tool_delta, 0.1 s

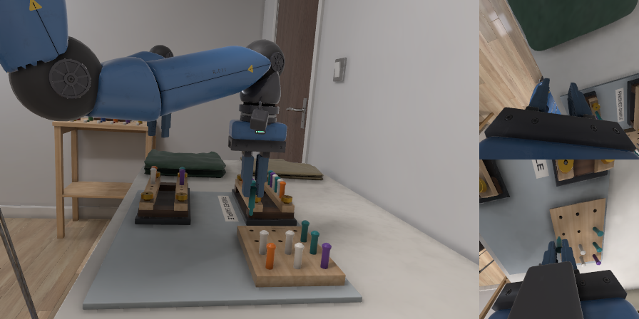R 36 164 612, 0 100 0, 99 0 15, 14. L -242 128 1070, 0 100 0, 93 0 -37, 38. Base. Camera 1067, 1 18 98, 100 -7 0

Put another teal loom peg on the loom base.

R539467488500500500486 L500500500 B500500500
